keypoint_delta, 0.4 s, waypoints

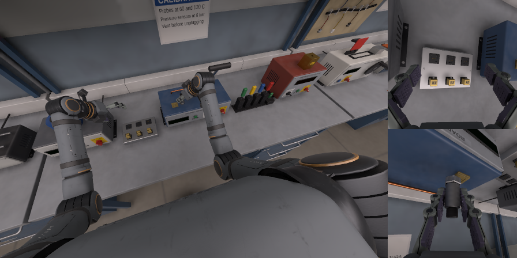R -67 506 506, -47 79 40, -65 0 -76, 25. L -387 511 405, 15 82 56, 84 -40 37, 106. Camera 697, 0 85 52, 100 0 0

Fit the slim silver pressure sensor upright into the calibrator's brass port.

R465501517471500471506499507 L500500500500500499500500500
